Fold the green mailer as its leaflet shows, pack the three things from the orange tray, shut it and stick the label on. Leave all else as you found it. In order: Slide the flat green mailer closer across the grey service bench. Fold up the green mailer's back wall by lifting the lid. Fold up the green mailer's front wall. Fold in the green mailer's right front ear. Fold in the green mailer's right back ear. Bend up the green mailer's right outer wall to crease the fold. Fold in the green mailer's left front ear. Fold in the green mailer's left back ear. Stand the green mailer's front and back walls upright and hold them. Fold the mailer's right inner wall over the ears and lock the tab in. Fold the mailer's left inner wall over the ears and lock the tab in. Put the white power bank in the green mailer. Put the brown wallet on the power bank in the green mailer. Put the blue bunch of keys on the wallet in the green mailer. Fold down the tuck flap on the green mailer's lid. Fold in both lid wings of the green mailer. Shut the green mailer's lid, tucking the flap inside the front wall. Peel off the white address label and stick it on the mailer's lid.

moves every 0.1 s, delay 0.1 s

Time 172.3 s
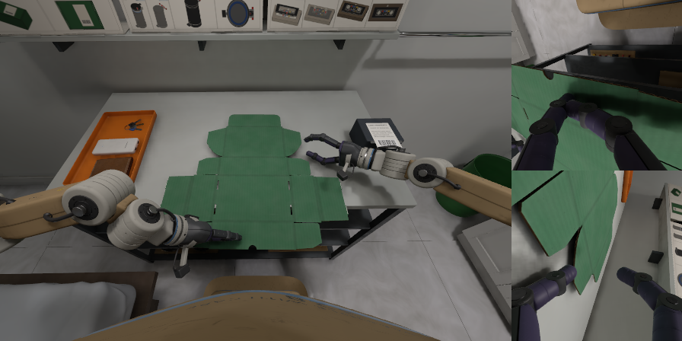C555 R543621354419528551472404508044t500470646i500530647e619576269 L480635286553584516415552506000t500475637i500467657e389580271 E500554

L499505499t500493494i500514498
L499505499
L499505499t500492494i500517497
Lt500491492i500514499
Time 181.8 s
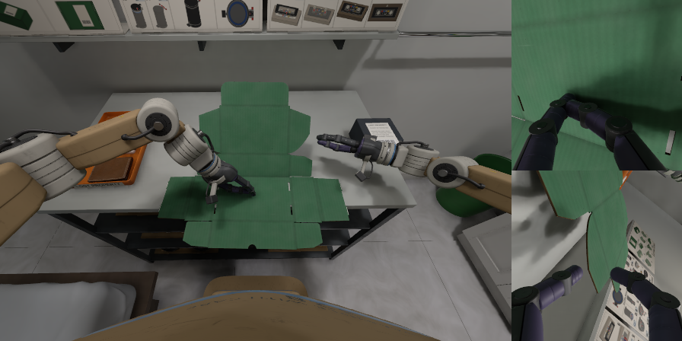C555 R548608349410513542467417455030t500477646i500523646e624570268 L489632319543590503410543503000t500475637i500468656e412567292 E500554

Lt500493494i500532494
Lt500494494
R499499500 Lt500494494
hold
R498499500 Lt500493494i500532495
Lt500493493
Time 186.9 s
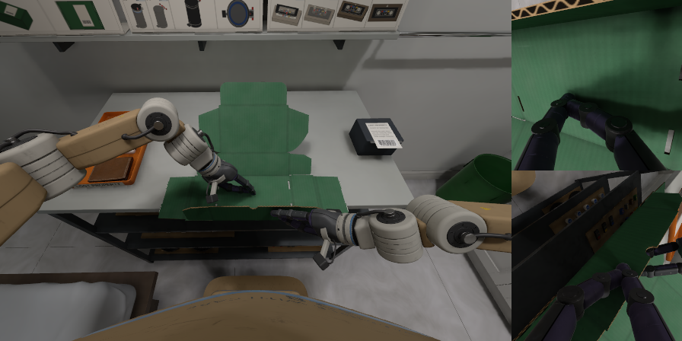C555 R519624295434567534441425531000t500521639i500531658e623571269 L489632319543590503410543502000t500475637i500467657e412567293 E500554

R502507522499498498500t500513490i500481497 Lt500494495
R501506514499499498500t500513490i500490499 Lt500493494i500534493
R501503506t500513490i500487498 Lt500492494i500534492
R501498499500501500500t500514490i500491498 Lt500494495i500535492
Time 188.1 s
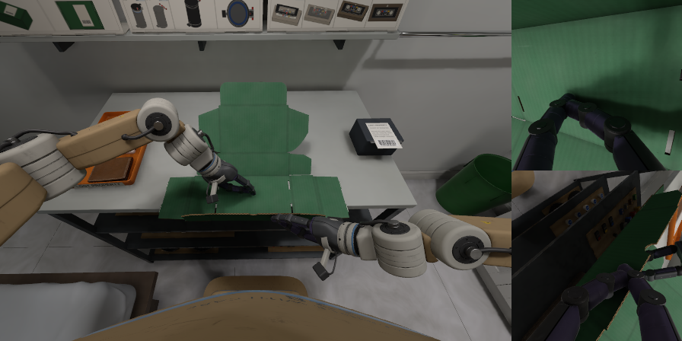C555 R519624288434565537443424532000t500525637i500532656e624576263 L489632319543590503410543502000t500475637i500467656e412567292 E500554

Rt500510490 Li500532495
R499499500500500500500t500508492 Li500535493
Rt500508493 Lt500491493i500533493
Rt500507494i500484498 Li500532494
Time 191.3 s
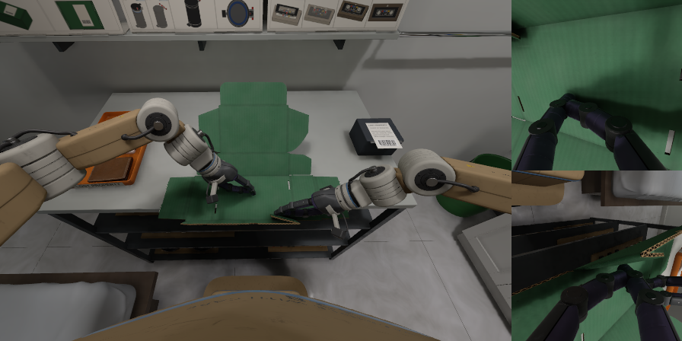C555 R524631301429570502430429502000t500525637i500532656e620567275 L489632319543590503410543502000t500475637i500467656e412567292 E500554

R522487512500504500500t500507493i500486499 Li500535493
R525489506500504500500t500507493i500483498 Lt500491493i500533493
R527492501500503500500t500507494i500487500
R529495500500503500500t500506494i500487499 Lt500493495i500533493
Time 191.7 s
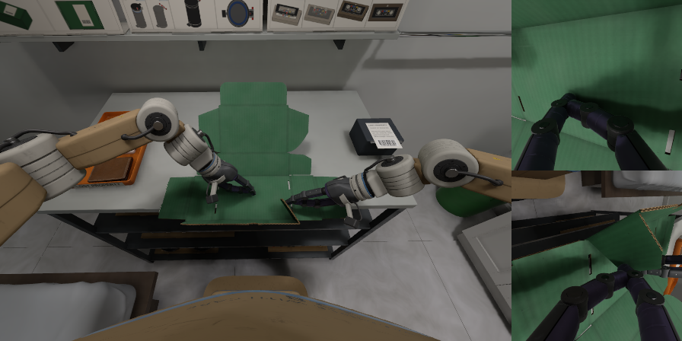C555 R532626306429570506430429506000t500525637i500532656e625563271 L489632319543590503410543502000t500476637i500468657e412567292 E500554

R529498503500503500500t500508493i500483498 Li500532494
R530501514500503500500t500508493i500484498 Lt500492493i500532493
R530502529500503500500t500510491i500487499e501492503 Lt500492493i500535492
R530503540t500507494 Lt500494495i500532493
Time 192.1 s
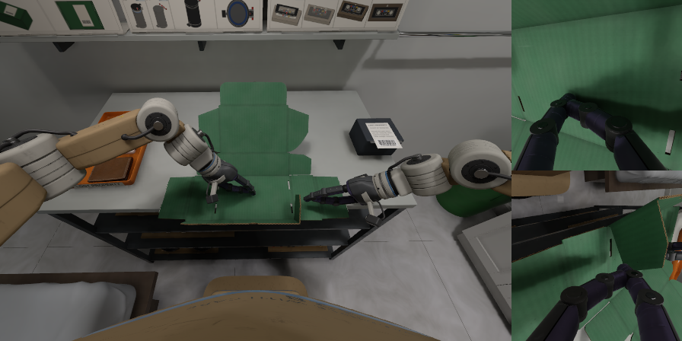C555 R543626308429570509430429508000t500525637i500531656e631559265 L489632319543590503410543502000t500475637i500468657e412567292 E500554

R528503545500501499500t500508493i500484498 Lt500494496i500533493
R522506548500499499500i500487499 Li500532494
R513510550500496499500t500506494i500486499 Lt500494495
R502513548500493499500i500487499 Lt500494494
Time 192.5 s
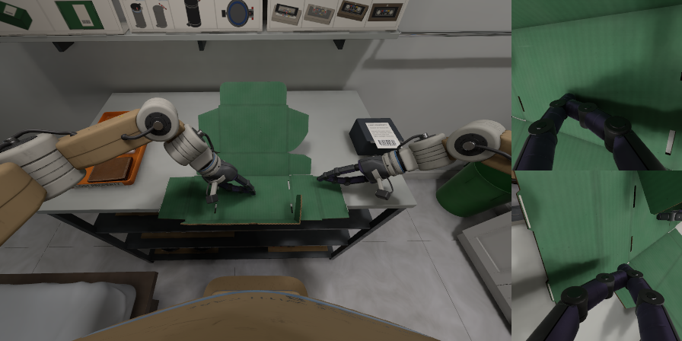C555 R556628328429570510431429510000t500525637i500532656e626558273 L489632319543590503410543502000t500474637i500468656e412567292 E500554

R493513543500492499500t500508493i500486499
R484506531501494499500t500508494i500484498 Li500536493
R476497512t500509493i500487499 Li500533494
R476490492t500506495i500486498
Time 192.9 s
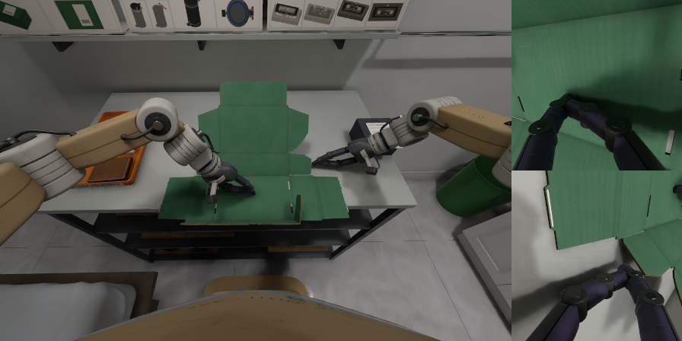C555 R555633345428569502431428503000t500525637i500532656e604557291 L489632319543590503410543502000t500475637i500467656e412567292 E500554

R483484480500501499500t500507494i500487499e526496485 Li500536493
R486480475500502499500t500508493i500483498e530496481 Lt500494495i500533494
R483480474500502500500t500506494i500487500
R478484477500502500500t500507493i500486499 Lt500494495i500535492
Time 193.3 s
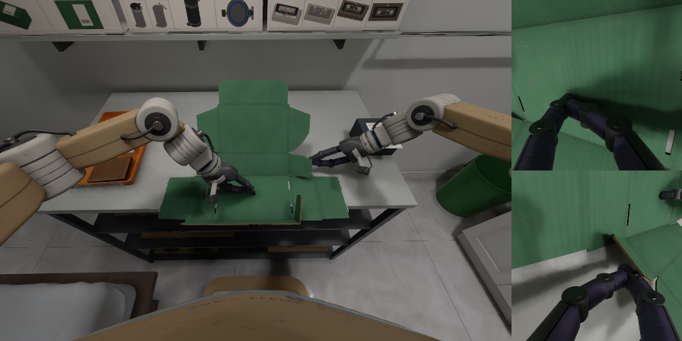C555 R547627339429571503429429503000t500525637i500532656e612556286 L489632319543590503410543502000t500475637i500468656e412567292 E500554

R472489481500502501500t500506494i500486500 Lt500492494i500532493
R468495486500503501500t500507493i500487499 Li500533493
R466502491500504501500t500508493i500485498 Lt500493494i500532494
R467508497500504500500t500509492i500487499
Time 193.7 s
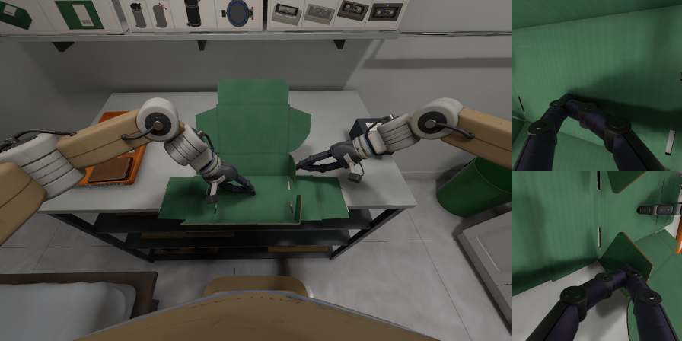C555 R537623332429571506430429506000t500524637i500532657e616559283 L489632319543590503410543502000t500474637i500467656e412567292 E500554

R470514503500504500500t500507494i500488499 Lt500494493i500532495
R476515507500504500500t500508494i500487499 Li500533495
R485512507501503500500t500508493 Li500533494
R493507504501502500500t500509493i500485498 Lt500493494
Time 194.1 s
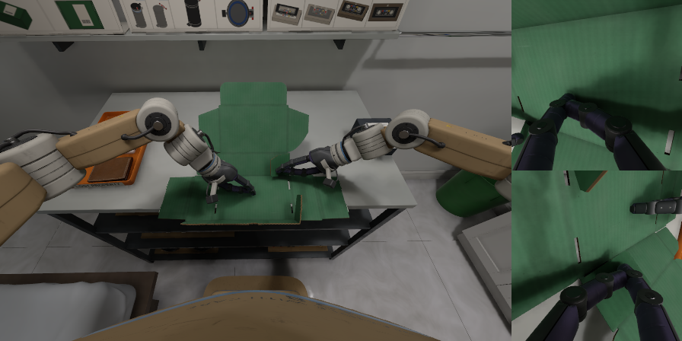C555 R525628333430570510430429511000t500524637i500532657e609564286 L489632319543590503410543502000t500475637i500467657e412567292 E500554

Ri500487498 Li500535493
R499499500t500506495i500484497 Lt500492493i500533494
Rt500506494i500487499 Lt500492494i500535493
Rt500508493
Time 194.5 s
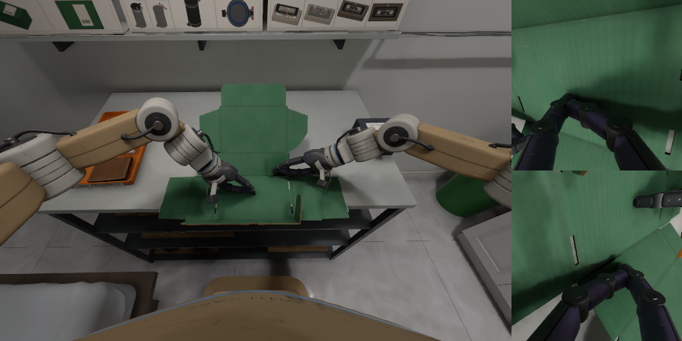C555 R523630334430570512431429511000t500526637i500532656e607565286 L489632319543590503410543502000t500475637i500468657e412567292 E500554

Rt500509491i500487500 Lt500494495i500533493
R499499499t500507494 Lt500493495i500535492
R499500500t500506494 Lt500492494i500533493
R502496497t500506495i500483498 Lt500494495i500535492
R508489492500498500500t500508493i500485499 Lt500492493i500532494
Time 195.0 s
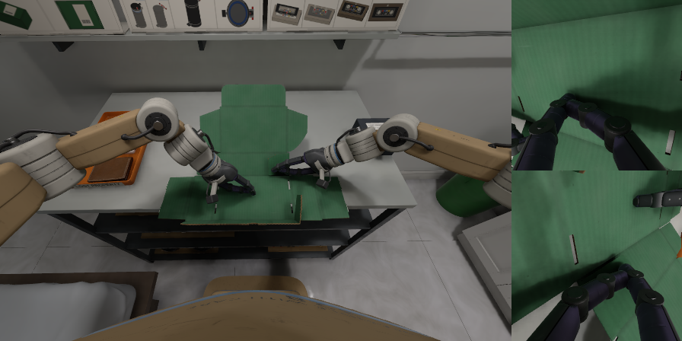C555 R523631335430570512431429511000t500525637i500533657e607565286 L489632319543590503410543502000t500474637i500468656e412567292 E500554

R515484489500497500500t500508493i500484498 Lt500495495
R520483491500496500500t500506495i500484497 Lt500495494i500536493
R524485495499495500500t500507494i500486498 Li500533494
R527489500500496500500t500508494 Li500532495
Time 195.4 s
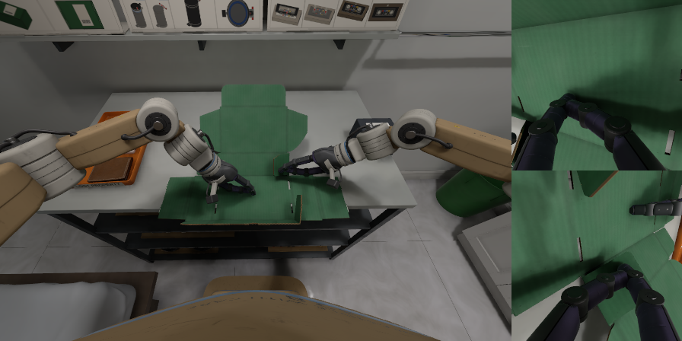C555 R529626331429570510430429509000t500525637i500532656e613562284 L489632319543590503410543502000t500475637i500467656e412567292 E500554

R528494501500497500500t500506495i500487499
R528498499500499500500t500506494i500487500 Li500535493
R529501489500504501500t500506493e521494482 Lt500492493i500534493
R532503474500509502500e533499464 Li500532494
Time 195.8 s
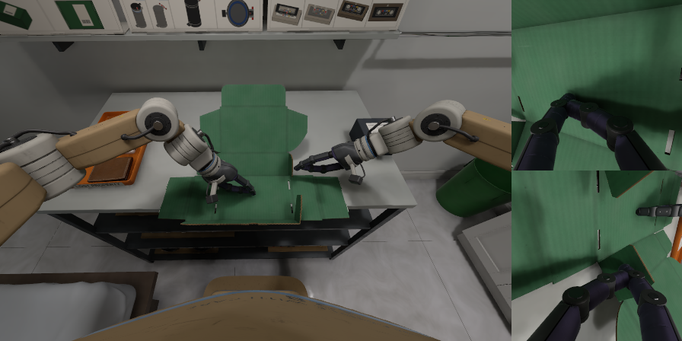C555 R540623331429570507430429506000t500526637i500533656e618559281 L489632319543590503410543502000t500475637i500468657e412567292 E500554

R532504460501513503500i500483498e540501447 Lt500493495i500534493
R531505453501516504500i500484498e539497439 Li500532493
R526506451501517505500t500508494i500486499 Lt500492494i500534493
R521508449501518504500i500488499 Li500532494
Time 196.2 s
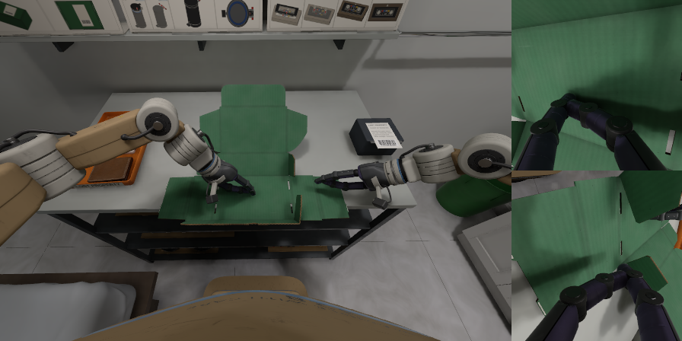C555 R554625318429567520435426517000t500525637i500531656e633558261 L489632319543590503410543502000t500475637i500468657e412567292 E500554

R514511448501518504500t500507495 Lt500490491i500535493
R507514451502518504500t500507494i500486498 Lt500492493i500532494
R501518460502516503500t500510492i500483497 Lt500493493
R494521475501512502500t500507494i500486499 Lt500493494i500535493
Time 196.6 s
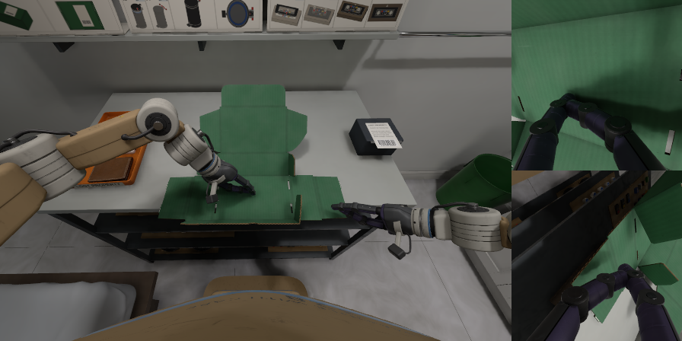C555 R561630298433563539445423532000t500525637i500532656e642552240 L489632319543590503410543502000t500475637i500467657e412567292 E500554

R485525492501507502500t500506494 Li500532494
R478529508501504501500t500505495 Lt500493495i500533493
R477524516500501500500i500482498 Li500535492
R481512518500499499500t500507494i500486499 Lt500492493i500532494
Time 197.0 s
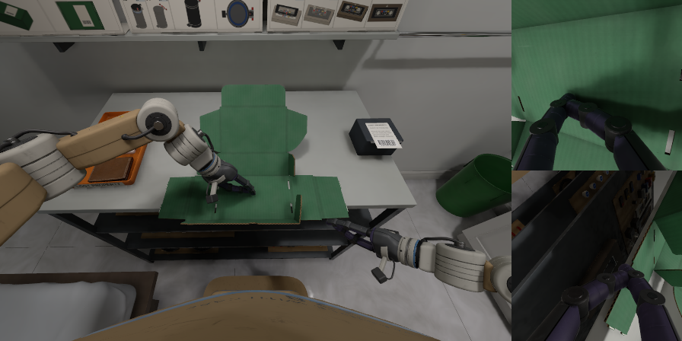C555 R557639293437561547451421537000t500526637i500533656e639562241 L489632320543590503410543502000t500475637i500468657e412567293 E500554

R487494516500497499500t500507494 Lt500494494i500533494
R491475512499494499500 Li500532494
R491463508499493498500t500506494 Li500532495
R487460506499493498500t500507493i500483498 Lt500494494
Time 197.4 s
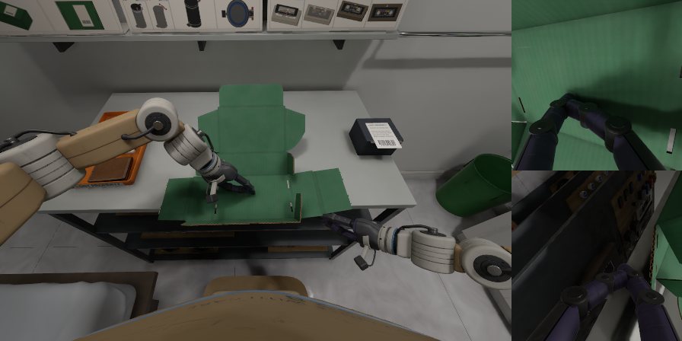C555 R550640299435562545449421535000t500525637i500532656e637565246 L489632320543590504410543502000t500475637i500468656e412567292 E500554

R481463505498492498500i500487500e499487518 Li500535494
R475468504498491498500i500487500e494493525 Li500534494
R472476504499491497500t500509493 Lt500491492i500532494
R474484502499492498500t500509493i500486498 Lt500489490
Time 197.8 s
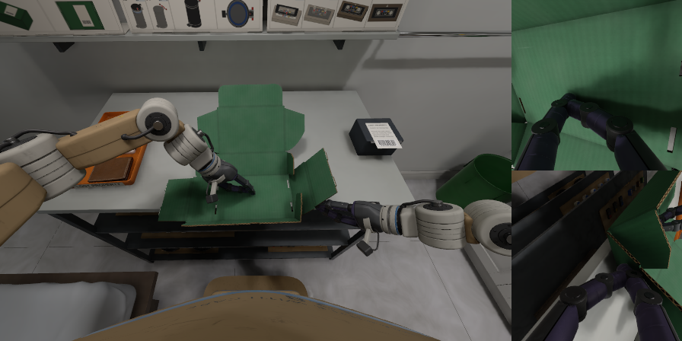C555 R544628302433564538444423532000t500524637i500532657e637560252 L489632320543590504410543502000t500476637i500468657e412567292 E500554

R480491501499494498500t500508493i500487498 Lt500492493i500533493
R487496499t500509492 Lt500491493
R498499497500499500500t500508493i500488499
R510501494501502501500t500509492 Lt500490491i500532493
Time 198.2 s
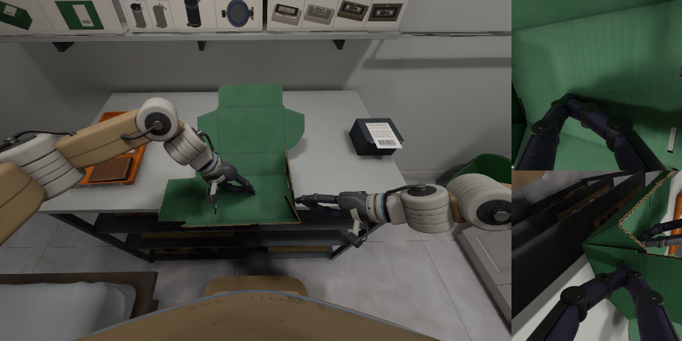C555 R535623302432567531439425527000t500524637i500531656e633562260 L489632319543590503410543502000t500475637i500468657e412567292 E500554

R518504491501505501500t500507494i500484498 Lt500493494i500534493
R521507488501506501500t500508492i500486499 Lt500493494
R518509485500505502500t500508493i500484498 Li500532494
R513509482500504502500t500507494i500487499
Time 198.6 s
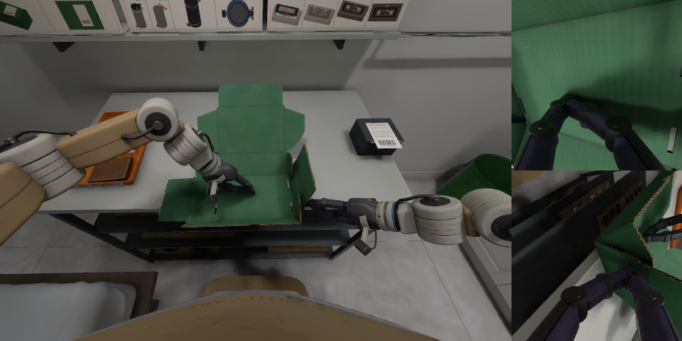C555 R541624300433565535442424530000t500525637i500532656e637560252 L489632319543590504410543502000t500475637i500468656e412567292 E500554

R510507480501503501500 Li500535493
R507504479501501500500t500508493 Lt500490491i500532494
R502491484500494498500t500508494i500483497 Lt500493493
R496472493499483496500i500487498 Li500535494
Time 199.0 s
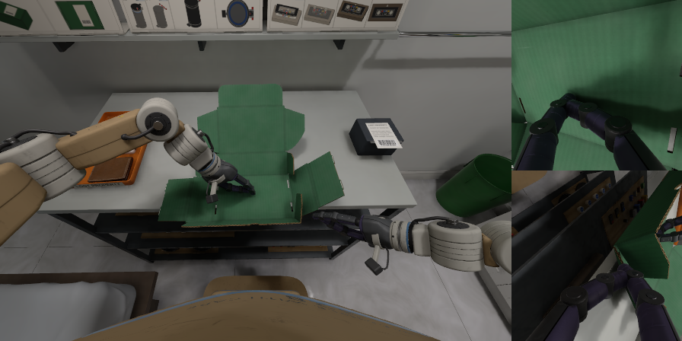C555 R546628292433564538444423532000t500525637i500532656e639558245 L489632320543590504410543502000t500475637i500468656e412567292 E500554

R490461505498477494500t500506495i500486499 Li500532495
R485460514498476491500t500506494i500487499 Lt500493494i500532494
R477467524499481487500t500507493i500486500 Lt500493494
R469477533501487484500t500509491e460496578 Lt500492493i500533493
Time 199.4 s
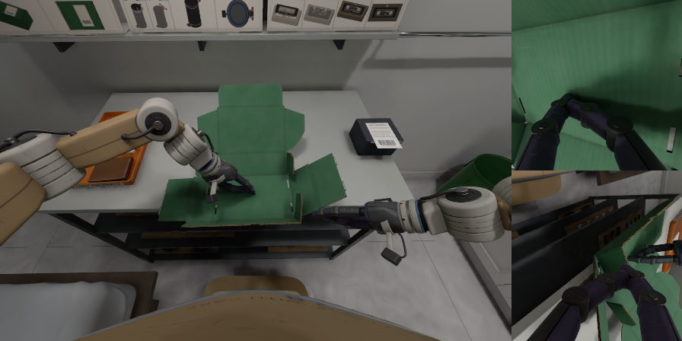C555 R544617291430568521434427518000t500526637i500533656e638553253 L489632320543590504410543502000t500475637i500468657e412567293 E500554

R462484538503492484500t500507494i500482498e447490579 Li500532494
R460487540504495484500i500483498 Lt500493494i500534493
R460491539504496484500t500506495i500485499 Lt500492494
R460495539504496485500t500507494i500486498 Li500532493
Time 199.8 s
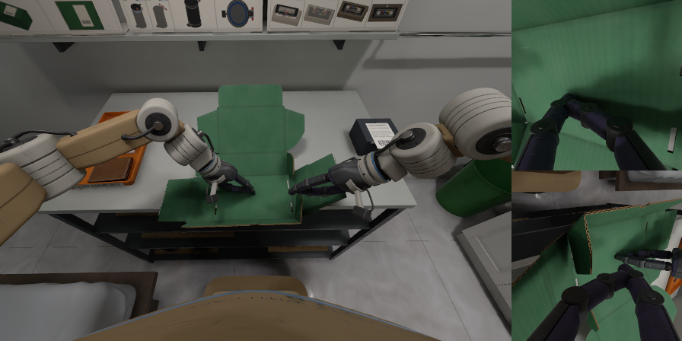C555 R529609307444582512417444503000t500526637i500532656e619551283 L489632319543590503410543502000t500475637i500468657e412567292 E500554

R462505536503497488500 Lt500491494
R467518532503499493500t500510492 Lt500494495
R473529526502500497500t500507494i500486499 Lt500492493i500535493
R481536518i500486499 Lt500495494i500533494
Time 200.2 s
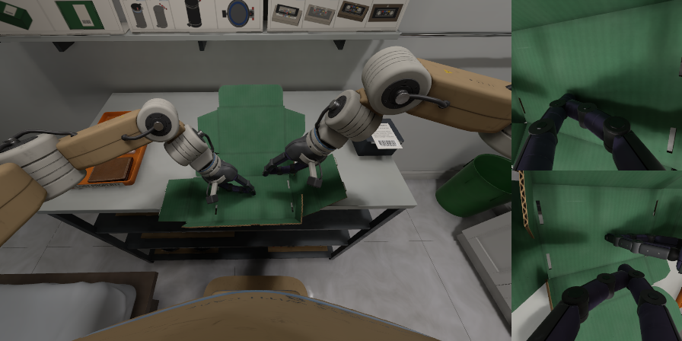C555 R516610320457590512410457497000t500526636i500532656e594547298 L489633319543590503410543502000t500474637i500467656e413567292 E500554

R489537511t500505495
R496534504t500505496 Li500536493
R500528500 Li500533494
R500520499501500500500
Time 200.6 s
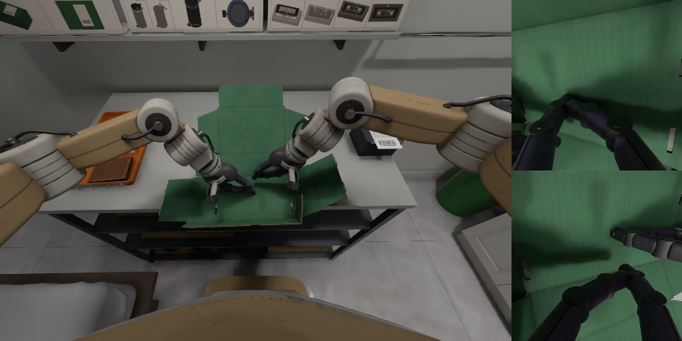C555 R508627327459590513409459497000t500526636i500533656e586555298 L489633319543590503410543502000t500475637i500467656e413567292 E500554

R500514499t500507494 Lt500492493i500532494
R500511499t500509491 Li500535493
R501508499t500506494 Lt500490492i500533494
R500507499i500483499 Lt500492494i500532494
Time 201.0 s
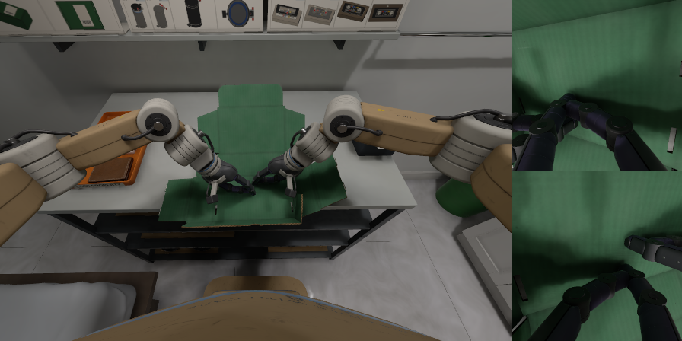C555 R508633328458590513409459496000t500527636i500534656e586559297 L489633319543590504410543502000t500475637i500468656e413567292 E500554

Ri500479498
Ri500473496 Li500533493
Ri500474497 Lt500494495i500532494
L497502496500499503500t500494494i500533494
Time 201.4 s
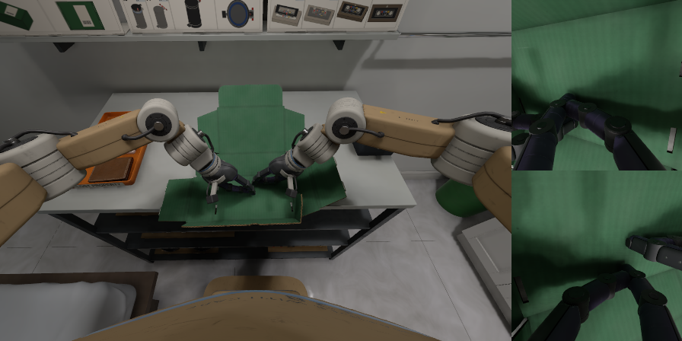C555 R508633328457589513410457496000t500527636i500534656e586560297 L489633320543590504410543502000t500474637i500468656e412567292 E500554

Rt500506495i500473496 L494492497500496503500t500492493i500532494e497489504
Ri500471495e494498502 L484485496499494500500t500494494i500526497e481486500
Ri500469494 L468484493500493495500i500515499
Rt500507494i500467493 L454489489500493492500t500491492i500512500
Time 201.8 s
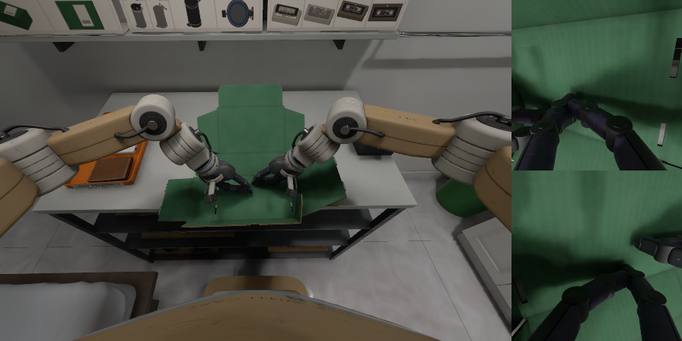C555 R508633328456589513410456496000t500526636i500533656e586559297 L486629319542590506410542497000t500476638i500470656e409564292 E500554

Rt500505496i500468494 L446492487500493491500t500493493
Ri500470495 L444493487500493490500i500514499
Rt500505495i500471496 L445493487500493489500t500492493i500513499
L447494486500493489500
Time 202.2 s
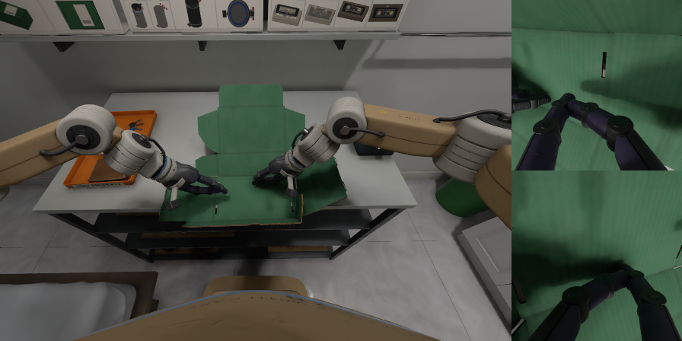C555 R508633328456589513410456496000t500526637i500532656e587559297 L466626314552585512416553488000t500476637i500467657e385565278 E500554

Ri500471496 L451496484500493490500t500491492i500513498
Rt500506494i500470495 L458501478501492491500t500493494i500514498
Ri500471496 L469506469501491492500t500493494i500515498
Ri500471496 L482512462501491494500t500492494i500513499
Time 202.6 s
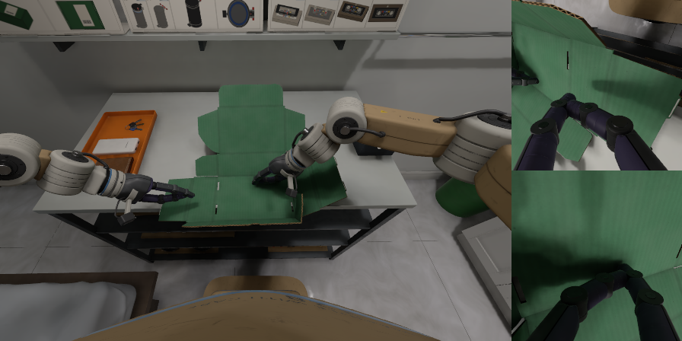C555 R508633328456589513410456496000t500525637i500532657e587559297 L446624308562577519426564480000t500475637i500468657e367560255 E500554

Ri500472496 L492517455501491496500i500516497
Rt500508493 L503517455501491497500t500493494i500513499
Rt500508494i500472495 L511513463501492497500
Rt500509493 L517506480t500492493
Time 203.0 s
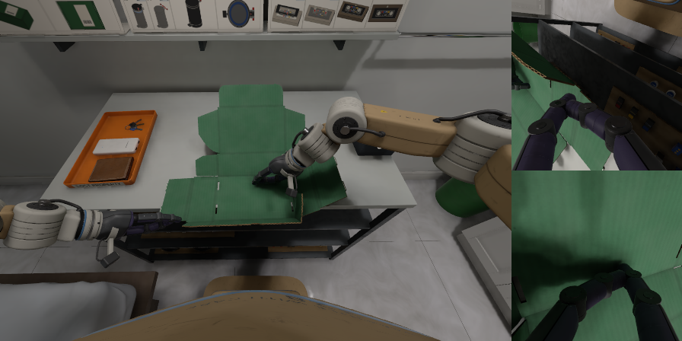C555 R508633328456589513410456496000t500524637i500531657e587559298 L442631291563572528434569471000t500475637i500468656e361554239 E500554

L520498500500501499500t500493494
Rt500508494 L519491517500507500500i500517498
Rt500508493 L513487527500512500500t500492493i500515499
L510485529500514500500t500494495i500514499
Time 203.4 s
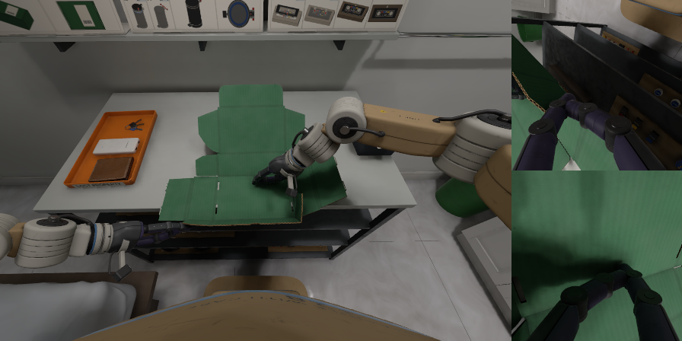C555 R508633328456589513410457496000t500524638i500532657e587559298 L449631289565571528435571472000t500474637i500467656e362559241 E500554

Rt500510490i500472495 L513485528500515500500t500492494
Rt500508493 L520488524500513500500t500493494i500517497
Rt500509493 L527491520500510500500t500494494i500514498
Rt500506495i500471495 L531497513500507501500t500493494i500513499
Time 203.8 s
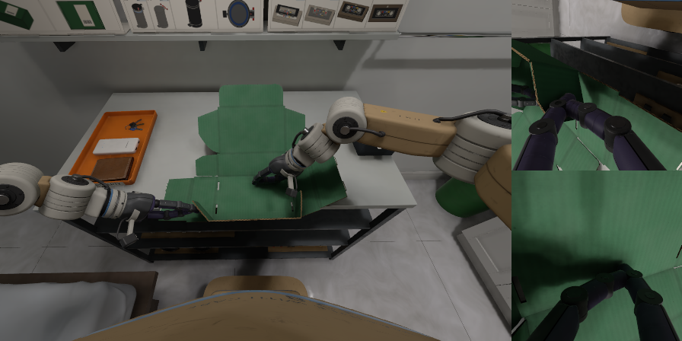C555 R508633328456589513410457496000t500525637i500532657e587559298 L455626300569570515431571486000t500475637i500468656e367564253 E500554

Rt500508492i500472495 L533503505500505501500t500493494
Ri500472496 L532508498500505500500t500493494i500513500
Rt500507494 L528511492500504500500t500493493
Rt500508493i500471495 L522512488500503500500i500517498
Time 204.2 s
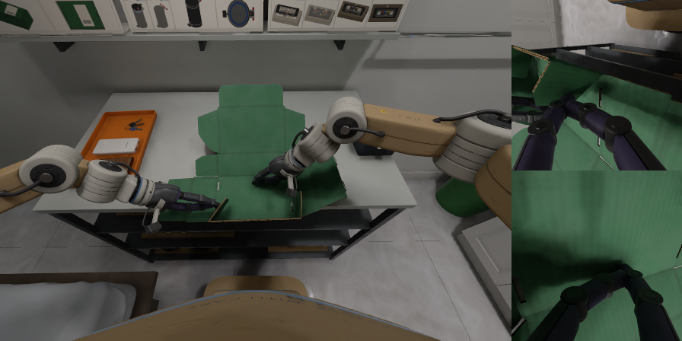C555 R508633328456589513410456496000t500525637i500532657e587559297 L468627303570571508430571492000t500474637i500467656e376570264 E500554

Rt500510491i500472495 L514509488500502500500t500493494i500514499
Rt500507494i500471495 L507506491i500516498
Rt500508494i500472495 L503502495500501501500t500492493i500513499
Ri500471495 L498497501t500494495i500514498
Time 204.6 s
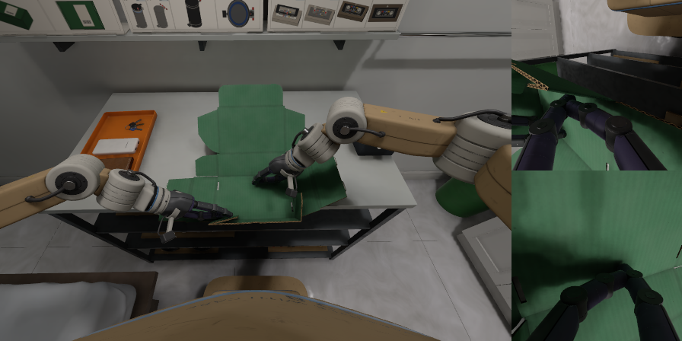C555 R508633328456589513410456496000t500525637i500532657e587559297 L474631299571571506430571494000t500475637i500468656e380575266 E500554

Rt500507495i500472495 L492492509500498500500t500494494
Rt500507494 L485488512500497500500t500492494i500514498
Rt500508492 L479486510500496500500t500491492i500513499
Rt500506494i500470495 L476487506501497500500t500493494
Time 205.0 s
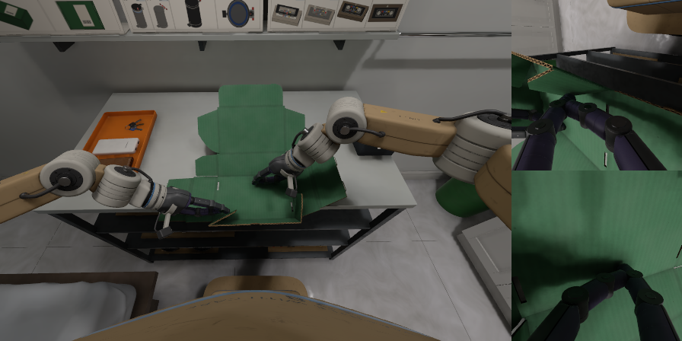C555 R508633328456589513410456496000t500525638i500532657e587559297 L472630301570571507430571493000t500474637i500468656e378572265 E500554

Rt500506494i500472496 L473490501500497500500t500493493
Ri500471496 L471494499500497500500t500495495e482484484
Rt500509493i500471495 L471498500500497500500
Rt500511491 L470501510500497500500t500494495
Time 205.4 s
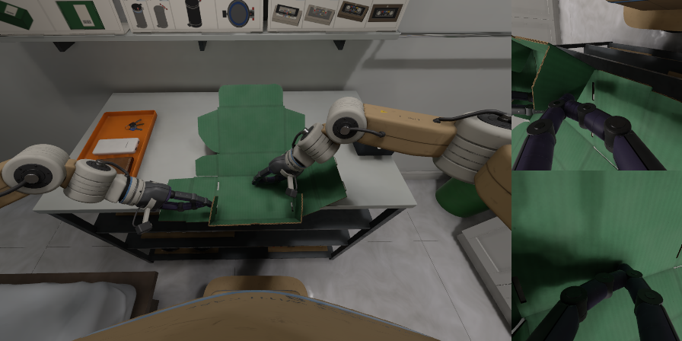C555 R508633328456589513410456496000t500524637i500532657e587559298 L460625303570571510430570490000t500474636i500467656e371566260 E500554

Rt500508493i500472495 L470502525500497500500
Rt500508494i500471495 L469503537500497500500t500493494
Rt500510491i500472495 L470504543t500495495
Rt500507494i500471495 L474507546t500493494
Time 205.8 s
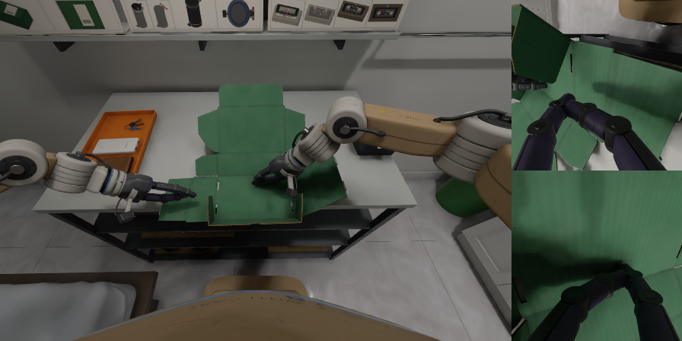C555 R508633328456589513410457496000t500525637i500532657e587559298 L447626312569571513431571487000t500474637i500467656e369563258 E500554

Rt500507493i500472495 L482509548500502500500
Rt500508493i500472496 L490512546500505501500
Rt500507493 L498513543500507501500e545490552
Ri500471496 L505512538500507501500e553484551
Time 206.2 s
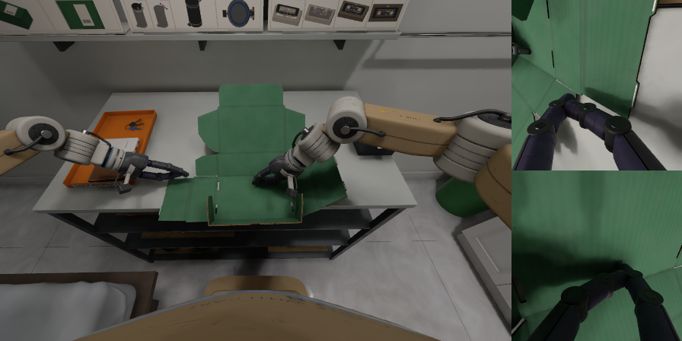C555 R508633328456589513410457496000t500525637i500532657e587559298 L439630332571570511431571489000t500474636i500467656e379564273 E500554

L513505528501505502500t500495496e546488537
Rt500507494i500472496 L522499514i500514498
Rt500509493i500472495 L522492496t500493494i500514499
R501507498 L517484484
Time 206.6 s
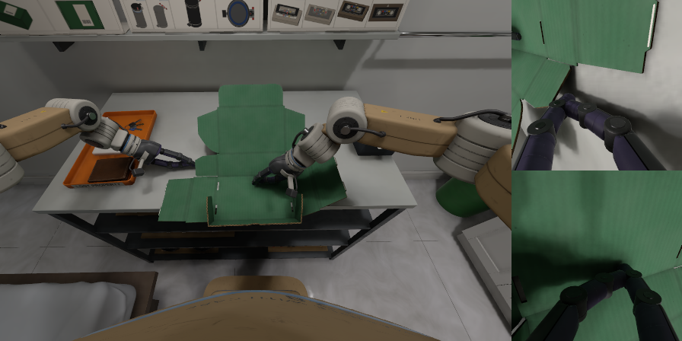C555 R508633328456589513410456496000t500524637i500532657e587559297 L442634343571570505430571494000t500474637i500467656e395559288 E500554

Rt500507494 L515480478501499500500t500493494
Rt500508493i500471494 L517479476501498500500
Ri500472495 L522482478500497500500
Rt500507494i500471495 L527487482t500494493i500514500
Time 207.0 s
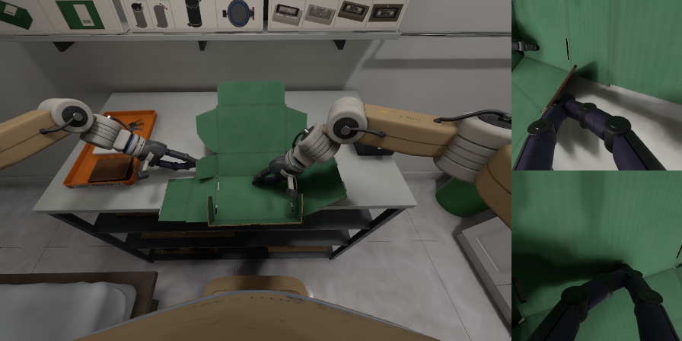C555 R508633328456589513410456496000t500525637i500532657e587559297 L450627336570571507429570493000t500474637i500467656e385561280 E500554

Rt500507493i500472496 L531494487500498499500
Rt500508492i500471496 L533500491500497499500i500517498
Rt500506494i500470496 L533507495500496500500i500516498
Rt500508493i500470495 L531512500500496500500t500493494i500513499
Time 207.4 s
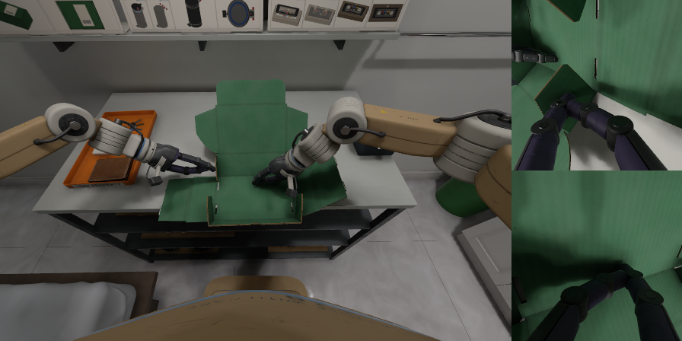C555 R508633328456589513410457496000t500525637i500532657e587559297 L462624331570571510430571490000t500476637i500468657e385564278 E500554

Ri500472495 L525514505500496500500i500513499
Rt500508494i500472495 L518515507500496500500t500492493i500512499
Rt500507494 L510510506t500491493i500513498
Rt500509493i500471495 L505506503t500491494i500516497
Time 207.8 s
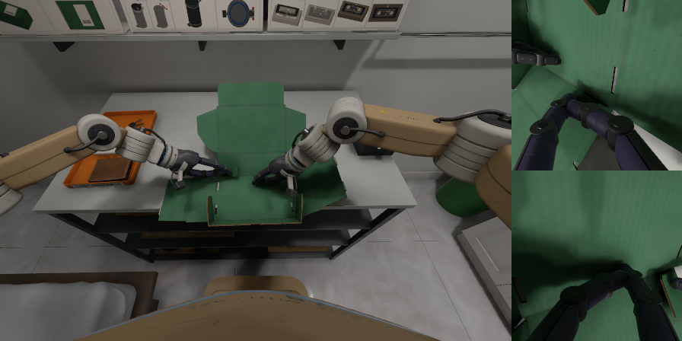C555 R508633328456589513410456496000t500524637i500532657e587559297 L472630333569571514431571486000t500475637i500468657e391569280 E500554

Ri500472495 Lt500490492i500513498
Rt500507495i500471494 Lt500494495i500513499
Rt500508493i500472494 Lt500494494
Rt500506495i500470494 Lt500494494i500514500
